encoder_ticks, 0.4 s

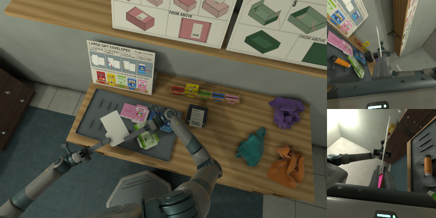R joints 7 32 -18 103 -64 81 -9, 413 -93 192, -22 97 -9, 34 -1 -94, 14. L joints 15 44 -58 112 -22 25 128, 427 1 196, 22 -97 10, -34 3 94, 0. Torso joints 821. Base. Camera 179 -219 1131, 34 -10 -93, -26 -96 1
2133,2408,1842,3221,1318,2974,1941,14,2214,2544,1393,3321,1797,2334,3502,0,821,0,0,2048

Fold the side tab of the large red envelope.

2134,2421,1852,3212,1330,2984,1934,15,2214,2543,1394,3319,1798,2336,3502,0,821,0,0,2048
